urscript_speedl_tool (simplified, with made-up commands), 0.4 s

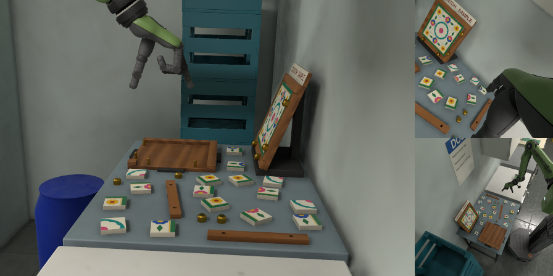R -88 134 873, 0 100 0, 98 0 21, 72, tips 15 -12 123, 16 105 124, 6 44 74, -10 40 66. Base. Camera 1283, 1 27 96, 100 -3 0

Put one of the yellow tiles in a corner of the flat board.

speedl(in_tool([-0.002, -0.001, 0.001, 0.00, 0.00, 0.00]), a=5)
rq_move(64)
set_thumb([0.000, 0.000, 0.000])
set_index([0.000, 0.000, 0.000])
set_middle([0.000, 0.000, 0.000])
set_ring([0.000, 0.000, 0.000])
set_base([0.000, 0.000, 0.166])
